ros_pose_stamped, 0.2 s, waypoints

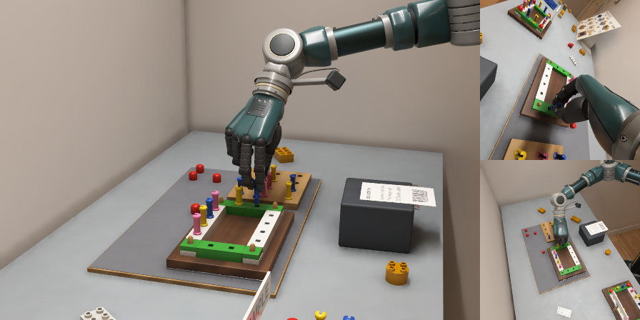R 214 -627 84, 6 -3 -100, 91 41 4, 0, tips 16 38 124, 23 53 125, 6 54 125, -10 43 56, -22 42 51. Base. Camera 829 74 443, -60 -73 -33, -77 64 0
pose: {position: {x: 0.2142, y: -0.6273, z: 0.0840}, orientation: {x: 0.541, y: 0.840, z: 0.003, w: 0.035}}
gripper: {position: 0.0000}
thumb: {thumb_x: 0.0158, thumb_y: 0.0384, thumb_z: 0.1242}
index: {index_x: 0.0235, index_y: 0.0526, index_z: 0.1253}
middle: {middle_x: 0.0063, middle_y: 0.0537, middle_z: 0.1252}
ring: {ring_x: -0.0098, ring_y: 0.0426, ring_z: 0.0563}
little: {little_x: -0.0219, little_y: 0.0421, little_z: 0.0508}
base: {forward: 0.0000, left: 0.0000, turn_left: 0.000}

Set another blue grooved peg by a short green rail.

pose: {position: {x: 0.2144, y: -0.6273, z: 0.0805}, orientation: {x: 0.530, y: 0.847, z: 0.002, w: 0.039}}
thumb: {thumb_x: 0.0158, thumb_y: 0.0457, thumb_z: 0.1220}
index: {index_x: 0.0227, index_y: 0.0486, index_z: 0.1243}
middle: {middle_x: 0.0062, middle_y: 0.0506, middle_z: 0.1239}
ring: {ring_x: -0.0099, ring_y: 0.0427, ring_z: 0.0569}
little: {little_x: -0.0215, little_y: 0.0421, little_z: 0.0507}
